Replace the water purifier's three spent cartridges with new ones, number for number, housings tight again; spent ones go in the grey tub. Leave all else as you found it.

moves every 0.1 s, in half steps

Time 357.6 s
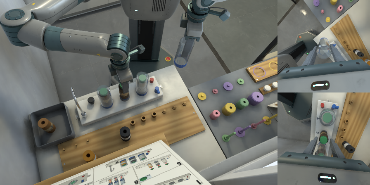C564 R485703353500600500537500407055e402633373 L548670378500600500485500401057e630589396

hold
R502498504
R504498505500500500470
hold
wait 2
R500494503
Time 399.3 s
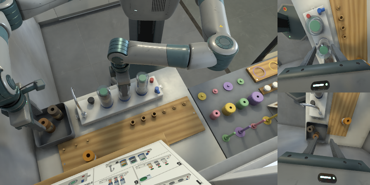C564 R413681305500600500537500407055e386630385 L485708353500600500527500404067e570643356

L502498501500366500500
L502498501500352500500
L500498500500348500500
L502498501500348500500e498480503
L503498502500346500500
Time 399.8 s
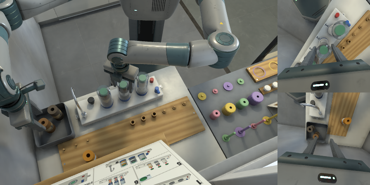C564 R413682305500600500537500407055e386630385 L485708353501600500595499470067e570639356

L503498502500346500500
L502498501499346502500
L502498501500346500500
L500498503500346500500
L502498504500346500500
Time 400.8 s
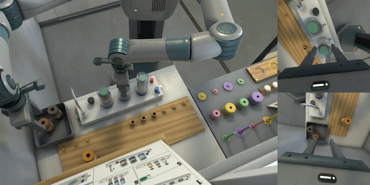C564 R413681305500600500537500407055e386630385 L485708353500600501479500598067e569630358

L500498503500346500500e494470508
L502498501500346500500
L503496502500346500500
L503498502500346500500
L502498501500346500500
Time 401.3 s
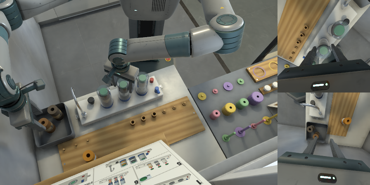C564 R413681305500600500537500407055e386630385 L485708353500600501405500531067e568624359

L502498501500346500500
L502498501498346499500e486460515
L503498502498346499500
L503498502498348499500
L502498504500348500500
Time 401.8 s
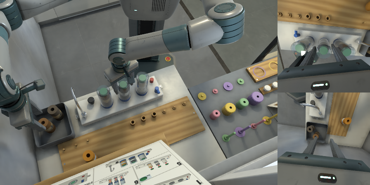C564 R413681305500600500537500407055e386630385 L485708353500600500425500434067e566616362

L502496501500354500500
L502496501500392500500
hold
L502498501499474502500
L503500502500492500479
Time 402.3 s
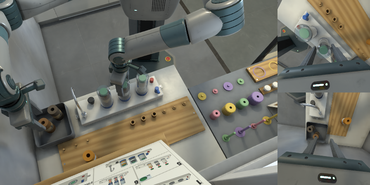C564 R413681305500600500537500407055e386630385 L485708353500600500473500404067e564610365

hold
L503498502500500500500
hold
L502498504500508500500
L502498504500546500500
L502498504500592500500
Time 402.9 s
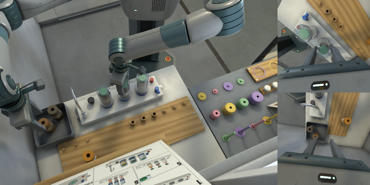C564 R413681305500600500537500407055e386630385 L485708353500600500468500405057e564610365

L502498504500628500500
L502498504500646500500
L502498504500652500500
L500498503500654500500e511546483
L500498503500656500500
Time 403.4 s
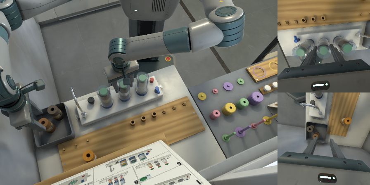C564 R413681305500600500537500407055e386630385 L485708353500600500405500468057e567619361

L500498503500656500500
L500498503500656500500
L500498503500654500500
L500498503500654500500
L500498503500654500500e504534491
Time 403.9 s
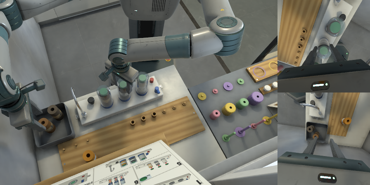C564 R413681305500600500537500407055e386630385 L485708353500600500425500566057e569626359

L500498503500656500500
L500498503500656500500
L500498503500656500500
L500498503500656500500
L500498503500654500500
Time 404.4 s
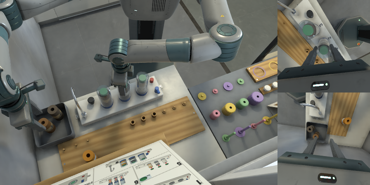C564 R413681305500600500537500407055e386630385 L485708353500600500519500598057e570632357

L500498503500654500500
L500498503500654500500
L500498503500656500500e498524496
L500498503500656500500
L502498504500656500500
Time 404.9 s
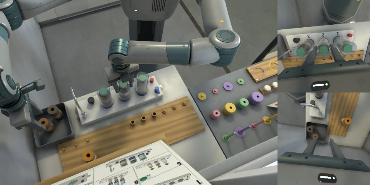C564 R413681305500600500537500407055e386630385 L485709353500600500594500533057e570637356

L502498504500654500500
L502498504500654500500
L502498504500654500500
L502498504500654500500
L502498504500654500500e498512499
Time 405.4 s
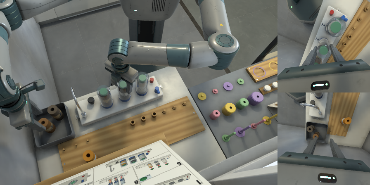C564 R413682305500600500537500407055e386630385 L485709353500600500576500435057e570641356

L502498504500646500500
L502498504500608500500
L502498504500564500500
hold
hold
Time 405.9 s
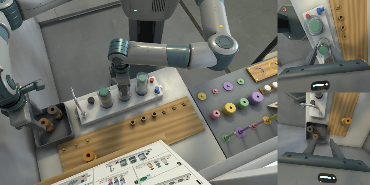C564 R413681305500600500537500407055e386630385 L485709353500600500518500402057e570642356

hold
hold
L502498504500452500510
L502498504500406500500
L502498501500366500500
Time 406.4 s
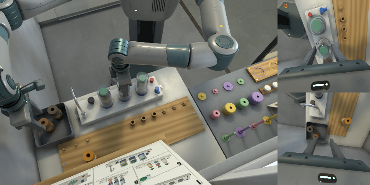C564 R413681305500600500537500407055e386630385 L485709353500600500535500406067e570642356

L502498501500352500500
L503498500500348500500
L502498501500348500500
L502498501500348500500
L500498503500346500500e498480503
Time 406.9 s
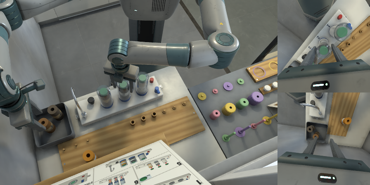C564 R413681305500600500537500407055e386630385 L485709353501600500598499480067e570640356

L502498504500346500500
L503496502500346500500
L503498502500346500500
L502498501500346500500
L502498501500346500500
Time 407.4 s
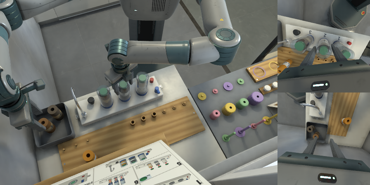C564 R413681305500600500537500407055e386630385 L485709353501600501567499574067e570635357

L502498501499346502500
L500498503499346502500e496476505
L503498502500346500500
L502498501500346500500
L502496501500348500500
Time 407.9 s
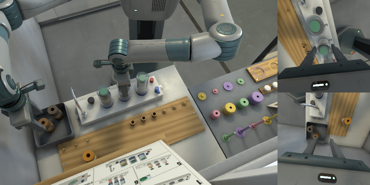C564 R413681305500600500537500407055e386630385 L485709353500600501469500595067e569630358

L500498503500348500500e496466509
L503496502500346500500
L503498502500346500500
L503498502500346500500
L502498501500346500500
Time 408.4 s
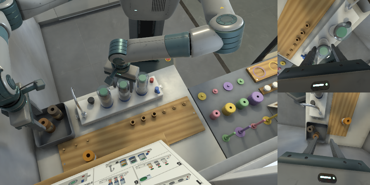C564 R413681305500600500537500407055e386630385 L485709353500600500402500522067e568623360

L502498501500346500500
L502498501500346500500
L502498501500346500500
L502498501500346500500
L503498502500354500500
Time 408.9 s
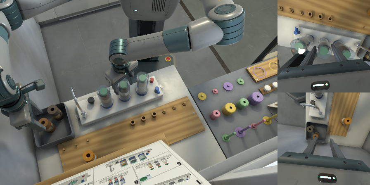C564 R413681305500600500537500407055e386630385 L485709353499600500432500426067e566616362

L503498502500394500500
L503496502500438500500
hold
L502498501500492500479
hold
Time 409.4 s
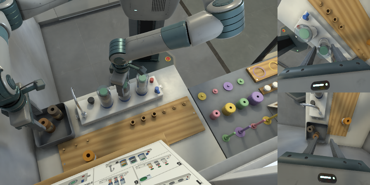C564 R413681305500600500537500407055e386630385 L485709353500600500473500404057e565612364

L500498503
hold
L500498503500508500500
L500498503500546500500
L500498503500592500500
L500498503500628500500
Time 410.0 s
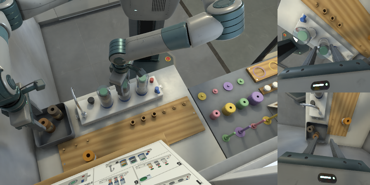C564 R413681305500600500537500407055e386630385 L485709353500600500456500410057e565613363

L500498503500646500500
L500498503500652500500e511544483
L502498504500656500500
L502498504500656500500
L502498504500656500500
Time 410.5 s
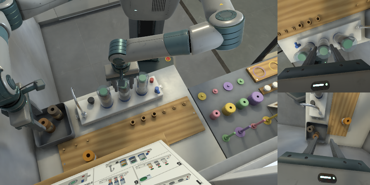C564 R413681305500600500537500407055e386629385 L485709353500600500401500489057e568621360

L502498504500654500500
L502498504500654500500
L502498504500654500500
L502498504500656500500e502534491
L502498504500656500500
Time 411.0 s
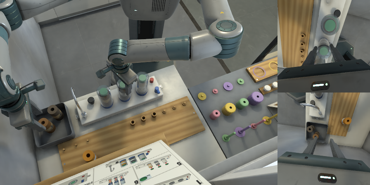C564 R413681305500600500537500407055e386629385 L485709353500600500440500580057e569629358

L502498504500656500500
L502498504500654500500
L502498504500654500500
L502498504500654500500
L503498502500654500500
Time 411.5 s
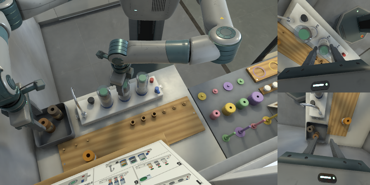C564 R413681305500600500537500407055e386629385 L485709353500600500539500592057e570634357

L503498502500654500500e498524496
L503498502500654500500
L503498502500654500500
L502498501500654500500
L502498501500654500500
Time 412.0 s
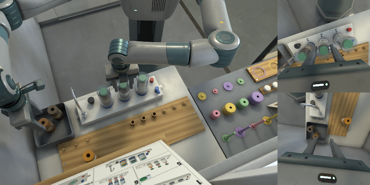C564 R413681305500600500537500407055e386629385 L485709353500600500599500512057e570639356

L502498501500654500500
L502498501500654500500
L500498503500654500500
L500498503500654500500e496510499
L500498503500646500500
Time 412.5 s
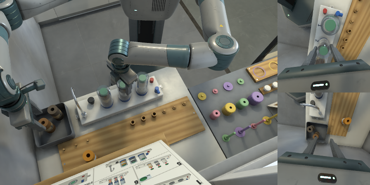C564 R413681305500600500537500407055e386629385 L485709353500600500561500420057e570642356

L500498503500608500500
hold
L500498503500526500500
hold
hold
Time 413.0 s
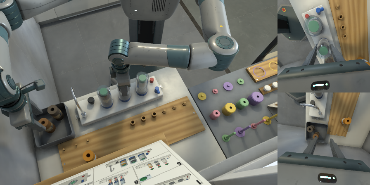C564 R413681305500600500537500407055e386630385 L485709353500600500518500402057e570643356

hold
L500498503500454500510
L500498503500408500500
L500498503500370500500
L503498502500356500500
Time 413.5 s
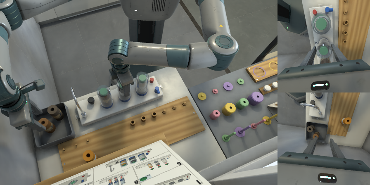C564 R413681305500600500537500407055e386630385 L485709353500600500551500414067e570642356

L503498502500352500500
L503498502500350500500
L503498502500350500500
L502498501500350500500e496486502
L502498501500350500500
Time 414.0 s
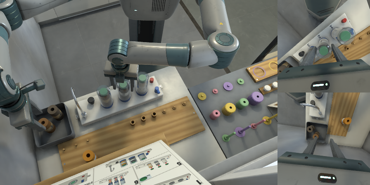C564 R413681305500600500537500407055e386630385 L485709353501600500600499497067e570639356

L502498501500358500500
L503498502500396500500
L503498502500440500500
hold
L502498501499492502479
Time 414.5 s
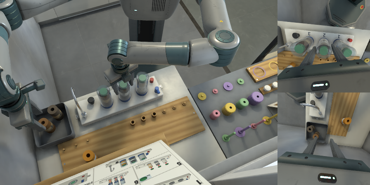C564 R413681305500600500537500407055e386629385 L485709353501600500581499559067e569637356

hold
L500498503
hold
L500498503500508500500
L500498503500544500500
L502498504500588500500
